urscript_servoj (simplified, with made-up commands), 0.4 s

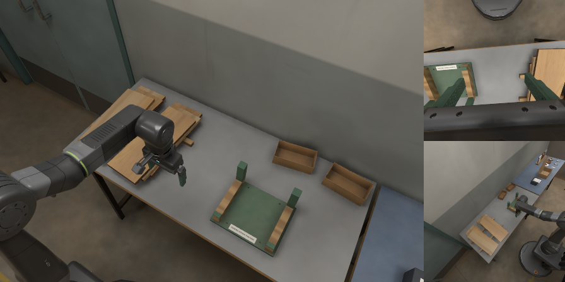R joints 1 20 81 0 79 -1, 505 -72 316, 1 0 -100, 1 100 0, 110. Torso joints 471. Base. Camera 160 -445 1148, 51 31 -80, 52 -86 0
servoj([0.0145, 0.3431, 1.4073, 0.0012, 1.3801, -0.0095])
rq_move(0)
set_torso([0.471])
set_base([0.000, 0.000, 0.0000])

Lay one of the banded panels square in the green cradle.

servoj([-0.1272, 0.3930, 1.4488, 0.0181, 1.1614, 0.2251])
rq_move(52)
